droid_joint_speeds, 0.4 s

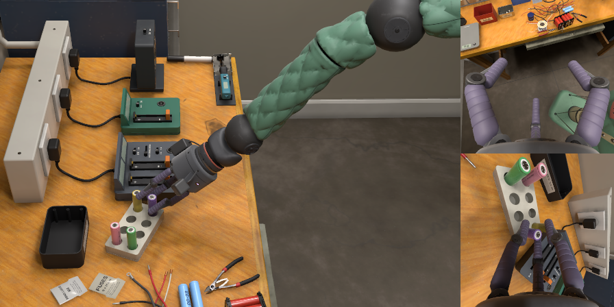R joints 60 30 49 48 -40 -15 105, 471 -771 63, 59 -50 -64, 52 -38 77, 31. L joints 0 -8 41 120 97 26 50, 437 27 290, 45 -67 -59, -64 -70 31, 102. Torso joints 298. Camera 1063 -93 964, -59 -47 -65, -65 76 4

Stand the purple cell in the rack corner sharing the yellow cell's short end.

[0.01, -0.12, 0.07, 0.07, 0.03, -0.02, -0.03, 0.70, 0.00, 0.00, 0.00, 0.00, 0.00, 0.00, 0.00, 0.00, 0.000]
